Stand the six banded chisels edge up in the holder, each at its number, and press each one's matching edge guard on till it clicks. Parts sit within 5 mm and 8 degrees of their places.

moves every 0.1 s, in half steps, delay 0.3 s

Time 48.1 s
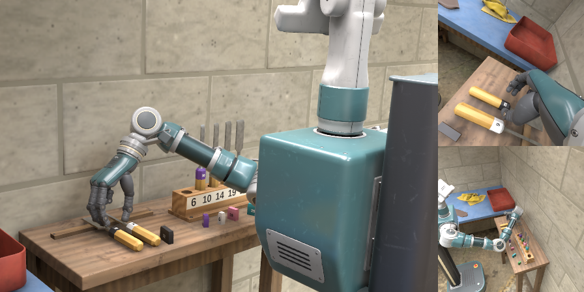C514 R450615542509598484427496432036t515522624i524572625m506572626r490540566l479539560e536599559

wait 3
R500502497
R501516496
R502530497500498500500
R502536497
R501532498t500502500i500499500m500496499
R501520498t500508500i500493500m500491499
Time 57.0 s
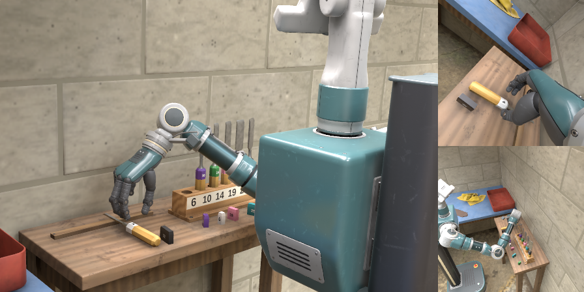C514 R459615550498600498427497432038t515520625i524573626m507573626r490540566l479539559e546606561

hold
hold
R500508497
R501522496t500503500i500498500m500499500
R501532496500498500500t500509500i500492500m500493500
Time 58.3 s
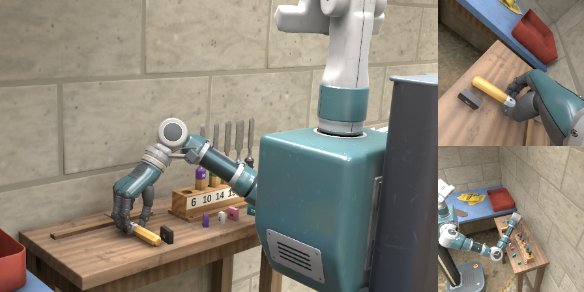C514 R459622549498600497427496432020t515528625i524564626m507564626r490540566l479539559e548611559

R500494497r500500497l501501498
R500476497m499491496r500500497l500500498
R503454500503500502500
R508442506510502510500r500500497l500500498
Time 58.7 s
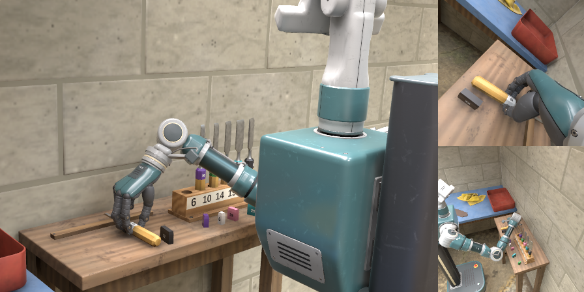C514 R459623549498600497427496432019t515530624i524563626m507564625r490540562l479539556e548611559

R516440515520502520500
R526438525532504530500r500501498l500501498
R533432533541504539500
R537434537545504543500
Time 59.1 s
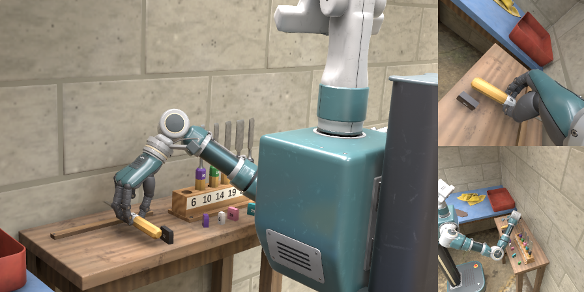C514 R460616550495600500427496432019t514530624i524563626m506564625r490540559l479540554e548608561

R539438538545504543500r499501499l500501499
R540444536547504544500
R542448537547504544500e581520500
R545456537548504542500r500502499e587526492
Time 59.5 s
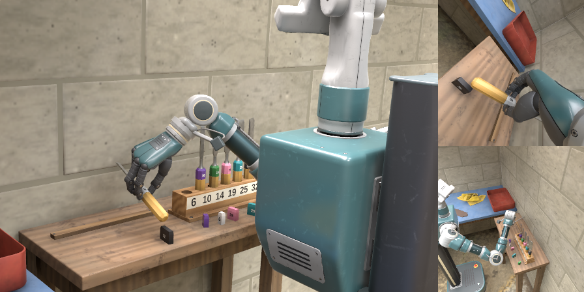C514 R465602558471592525426495433019t514530624i524563626m506564625r491540557l479541552e558607565

R545466537549504541500e593528484
R545476537551504539500e601530474
R546486536551506539500e605534462
R546498536552506538500e608536452
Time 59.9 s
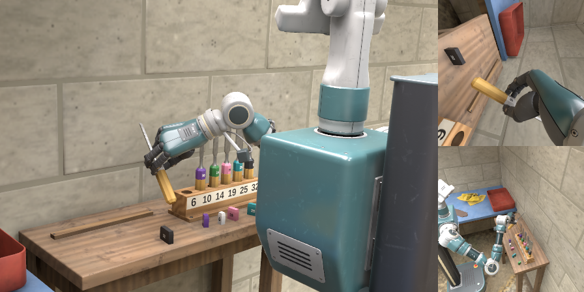C514 R472591567448567553425495434019t514530624i524563626m506564625r490542556l478541551e575611566

R543504533549506535500
R536506528542506530500
R528506519533506523500
R515504509520504513500
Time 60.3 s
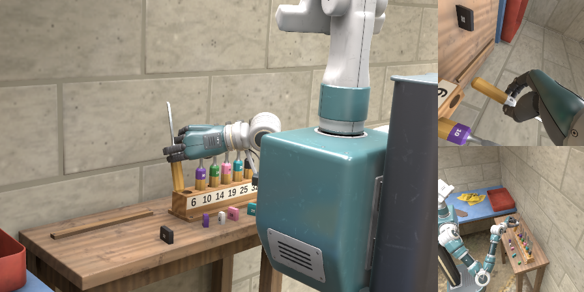C514 R481587576437529572424497435019t514530624i524563626m506564625r490543556l478541551e595617559

hold
hold
hold
R498500496
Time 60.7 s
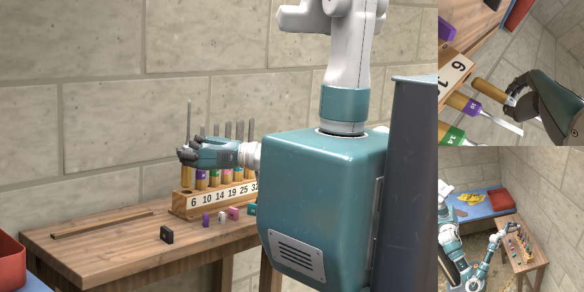C514 R487587581437501578422500437019t514530624i524563626m506564625r490543556l478541551e608621551

R499510494498506499500
R499522492500512497500
R501536493500510497500
R501544496
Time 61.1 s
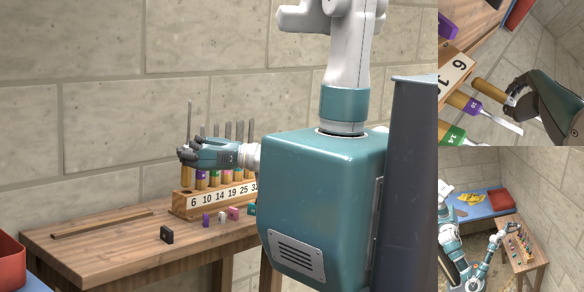C514 R487587581438500578422500438019t514530624i524563626m506564625r490543556l478541551e608621551

R501552498499500502500
R500552497t502516496i499490497m500493498
R500544497t501505499i500497499m500498499
R500528497t500499500i500501500m500501500
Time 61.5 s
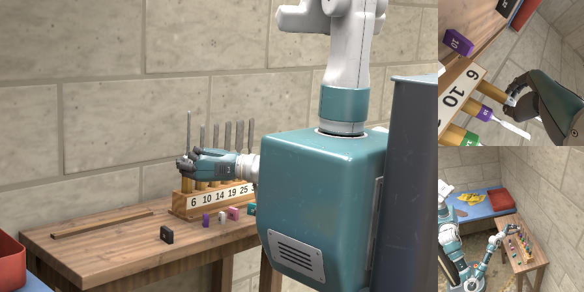C514 R487595580442502581419501442019t514530624i524563626m506564625r490543556l478541551e606627545

R501514498i499502500m500501500
Rt500499500i499502500m500502500
Rt500498500i500502500m500502500
Rt500495500i500506500m500505500r500499501l500499501
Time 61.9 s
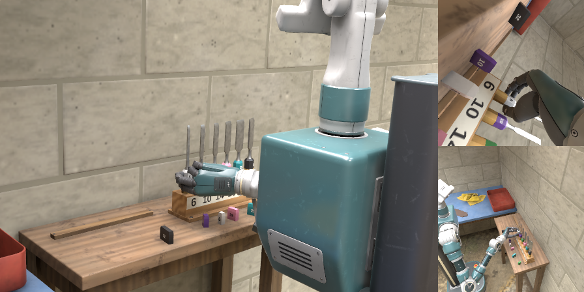C514 R487603580442502581419500442022t514528625i524565626m506565625r490543556l478541551e609629541

Rt501496500m500504500r500497503l500499504
Ri500503500m500502500r500498506l500499503
Rt501500500i500500499l501499506
Rr500500503l501499504
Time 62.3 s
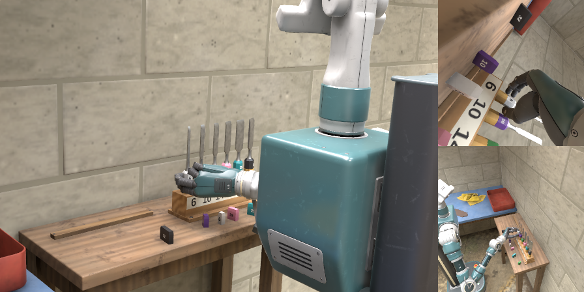C514 R487603580442502581419500442030t514524625i524569626m506569626r490542557l478541552e610629541

Rr500500502l501499504
R503498492r500500502
R509496482r500500502
R518496471r500500502
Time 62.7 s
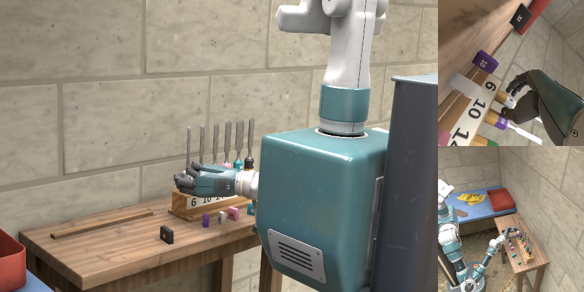C514 R487603580442502581419500442031t515524625i523570625m506570626r490540563l479539558e610629541

R525496464r500500502
R531498463t500503499m500499499e529506466
R534500466t500507499i500498500m500497499r500500499l500500499e534502466
R527502475t500502500i501500500m500499500r499500500l500501500
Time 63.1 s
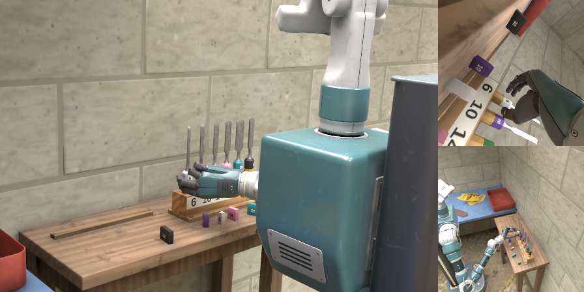C514 R490603577442502581419500442031t515524625i523570625m506570626r490540565l479539560e611629539

Rt500504500i500498500m500498500r500500499l500500499
R502500494t500497500i500499500m500500501r500500501l500500501
R500500497t500497500
Rm500501500
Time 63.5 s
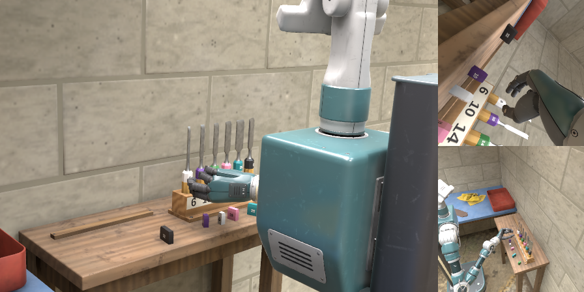C514 R496603571442502581419500442026t515528624i524569625m506568625r490540565l479539559e617630533

B500500499
B498501492
B496503479
B492506463
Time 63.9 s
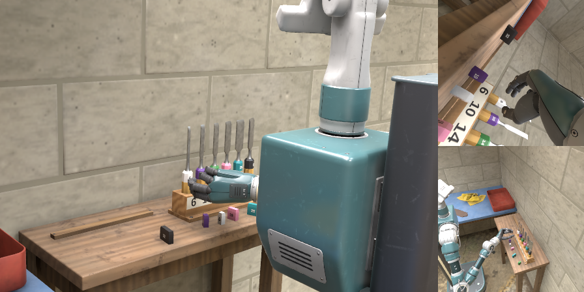C514 R496603571442502581419500442028t515525624i524568625m506568625r490540566l478539560e618630532

B489508448
B486510436
B484512427
B483513423
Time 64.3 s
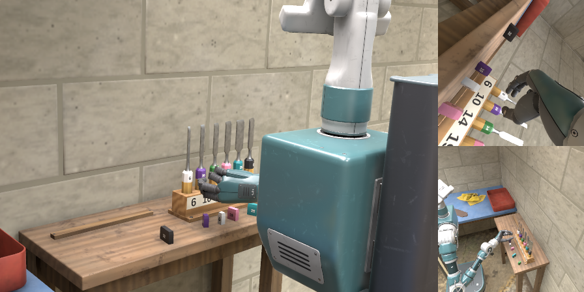C514 R504603573447502585415500447028t515525624i524568625m506568625r490540566l478539560e622630527

B483513421
B484512423
B485511428
B487510438
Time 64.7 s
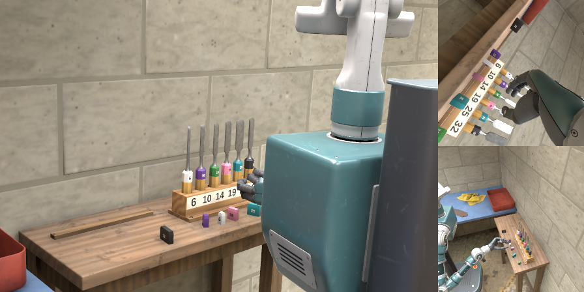C514 R529603573466502594406500466028t515525624i524568625m506568625r490540566l478539560e635630506

B489508449
B492506463
B495503478
hold
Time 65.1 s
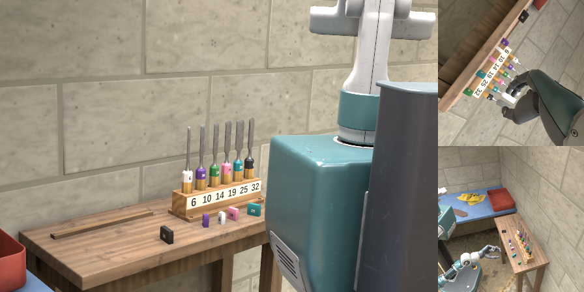C514 R553603569484502599401500484028t515525624i524568625m506568625r490540566l478539560e644630482

R497500500
hold
hold
hold
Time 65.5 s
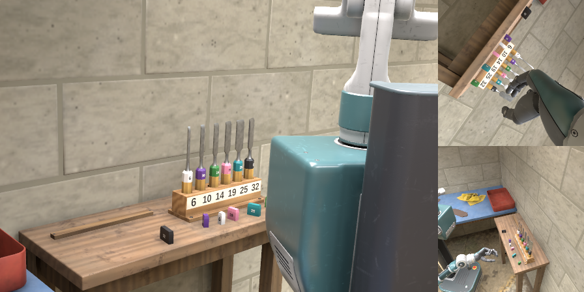C514 R560603567490502599401500490028t515525624i524568625m506568625r490540566l478539560e646630473

R491504515491492495500
R483510535479482491500
R481514551473476486500
R481514551473476486500
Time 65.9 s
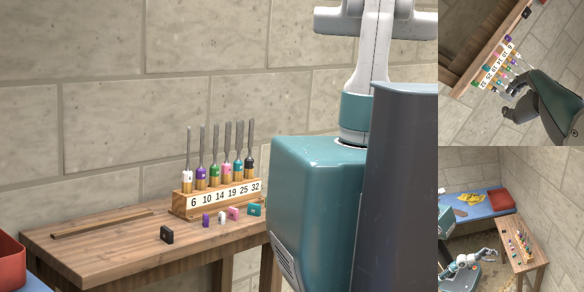C514 R559603568489502599401500489028t515525624i524568625m506568625r490540566l478539560e646630474

R482514549473476486500e529402593
R482512552473474486500e509418586
R482512559469470484500e480450581
R478512564467466484500e449482582
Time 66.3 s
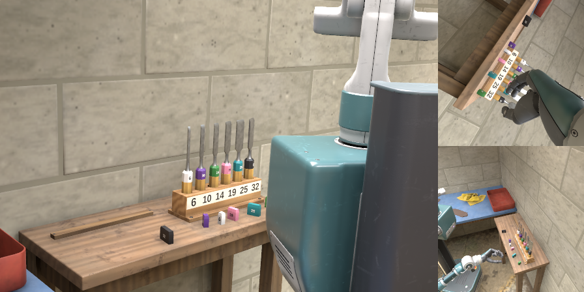C514 R555607577475521595404505474028t515525624i524568625m506568625r490540566l478539560e654615492

R472506562468460485500
R470504558473458486500
R472500552475458486500
R474500546477460487500
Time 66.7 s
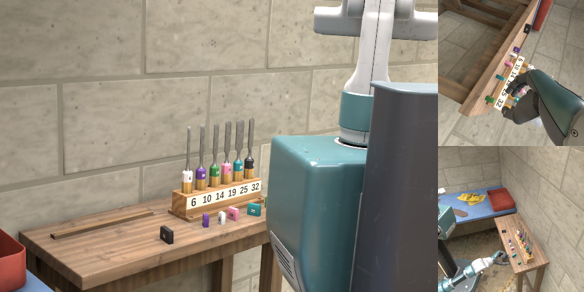C514 R551610590460543581412507453028t515525624i524568625m506568625r490540566l478539560e651604509

R477498540480462487500
R479498534480464487500
R481500528483468487500
R483504525486472489500
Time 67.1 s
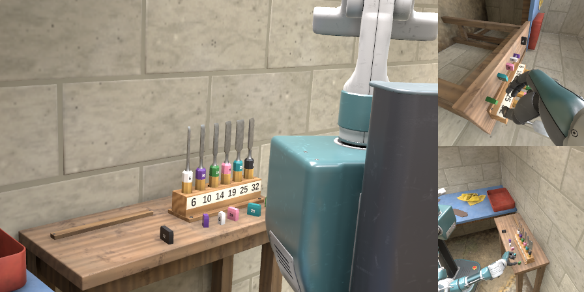C514 R545611599444559558430504429028t515525624i524568625m506568625r490540566l478539560e634602525

R488516516491482493500
R495524506494492495500
R500520500
hold
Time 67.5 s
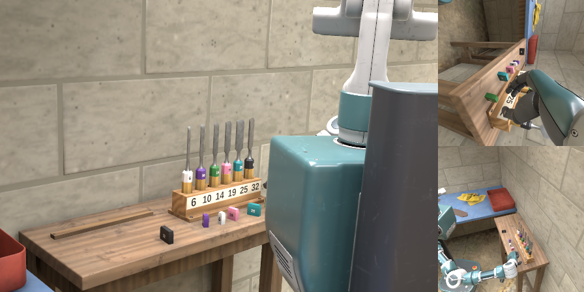C514 R541612605438569538448500415028t515525624i524568625m506568625r490540566l478539560e617593537

R498500499
hold
hold
hold
R498514496501498498500
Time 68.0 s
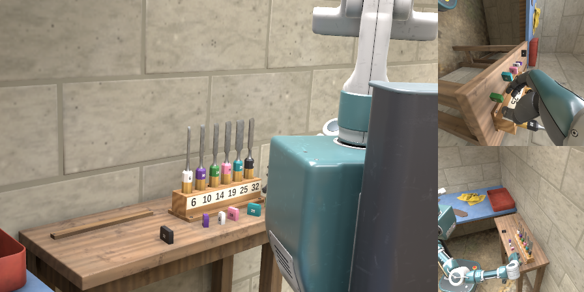C514 R541615605439570536449499414028t515525624i524568625m506568625r490540566l478539560e613592538

R498528496t500502500i500498500m500497500
R498534496t500505500i500496500m500495500
R498528496i500496500m500495500
R498516496t500504500i500495500m500495500
R500506497t500504500i500495500m500495500
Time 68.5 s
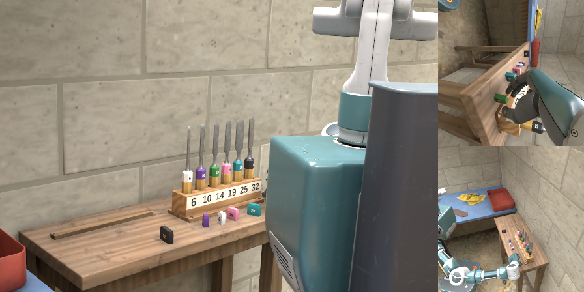C514 R541619605439571536450500414026t515526624i524567625m506567625r490540566l478539560e613593538

Ri500495500m500495500
Rt500504500i500495500m500495500
Rt500504500i500495500m500495500
Rt500499500i500495500m500497500
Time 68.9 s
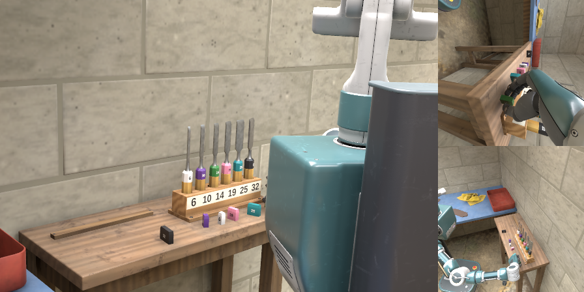C514 R541622605439571536450500414014t515532624i524561625m506560625r490540566l478539560e613595537

Rt500503499i500499499m500499499l501500499
R498488496t501509497i499498498m500497498r500500498l501500498
R498468496t501514496i499497498m500496497r500500497l501500497
R495450491502506501500r500500497
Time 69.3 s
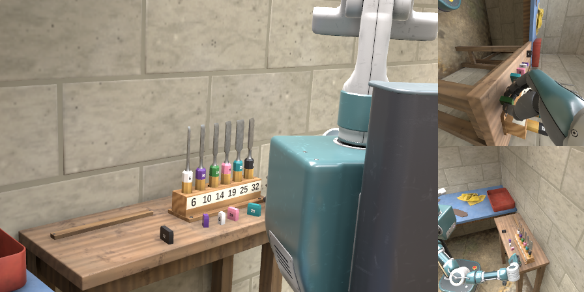C514 R541622605439571536450500414010t515532625i524556626m506556626r490540566l478539560e613595537

R492442481502514501500t501511497i499495499m499495498r500500497l501500497e533492493
R486440469500524500500t501510497m499494498r500500497
R482432461498532499500i499494498r500500497l500500498
R477424454498540499500r500500497l500500498
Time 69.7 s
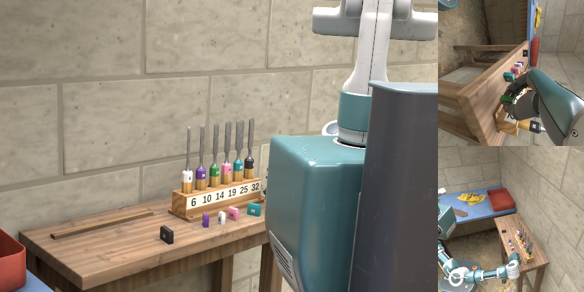C514 R540615604439570538447500415008t515535624i524558625m507557625r490540563l479539557e614594537

R476416449500546500500
R473412446499550502500r500501497l500501498
R471410450500554503500
R469412455499558504500
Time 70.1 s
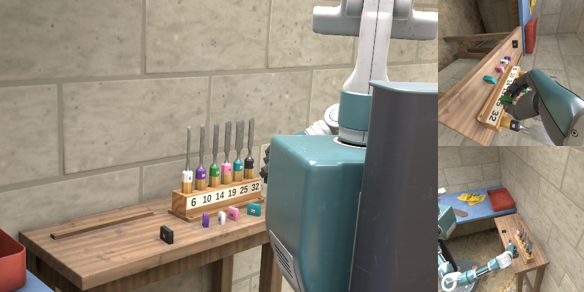C514 R537602597451571550429500430007t515535624i524557625m506557625r490540559l479539554e624593534

R468416463499562507500r500501499l500501499
R468422470499564507500
R466430479501564508500
R459436491499566507500r499501499l500501499
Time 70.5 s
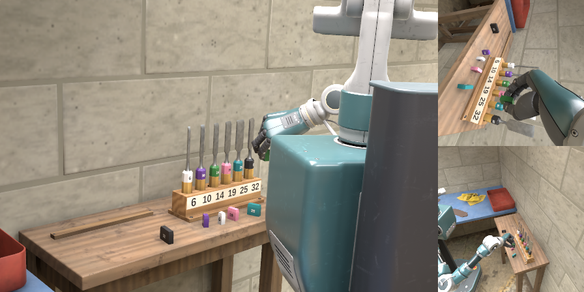C514 R533584589472570565408499461007t515534624i524557625m506557625r490541557l479540552e630588533

R449446501499566504500
R436454511499566502500
R427464519498566499500
R428472525498560496500
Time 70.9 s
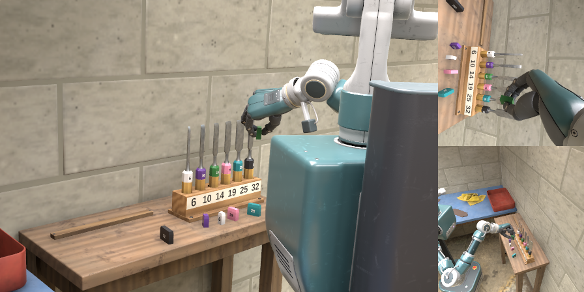C514 R527571586500570572400495505007t515534624i524557625m506557625r490542556l478542551e622580539

R433480524496550495500
R444488523496542495500
R450492522498536496500
R451492520498534496500
